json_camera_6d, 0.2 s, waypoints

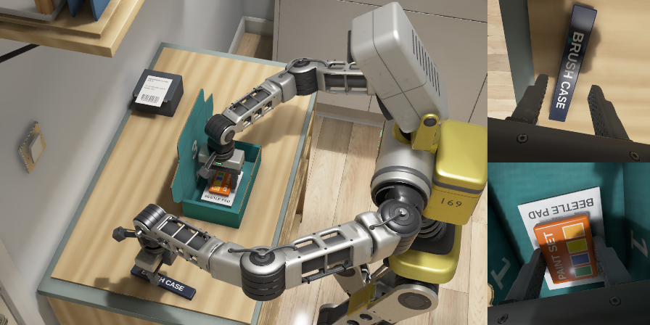R -57 51 1776, 0 64 77, -97 -20 16, 54. L -197 257 1573, 0 63 78, 43 -70 57, 48. Base. Camera 1452, 0 -63 -78
{"right": {"position": [-0.057, 0.051, 1.776], "rotation": [-0.258, 0.746, -0.614, -0.966, -0.199, 0.164], "gripper": 0.054}, "left": {"position": [-0.197, 0.257, 1.573], "rotation": [-0.903, -0.336, 0.268, 0.430, -0.703, 0.566], "gripper": 0.048}, "base": [0.000, 0.000, 0.000]}

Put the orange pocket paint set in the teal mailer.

{"right": {"position": [-0.057, 0.053, 1.780], "rotation": [-0.260, 0.746, -0.613, -0.965, -0.202, 0.165], "gripper": 0.049}, "left": {"position": [-0.197, 0.257, 1.573], "rotation": [-0.903, -0.336, 0.268, 0.430, -0.704, 0.566], "gripper": 0.048}, "base": [0.000, 0.000, 0.000]}
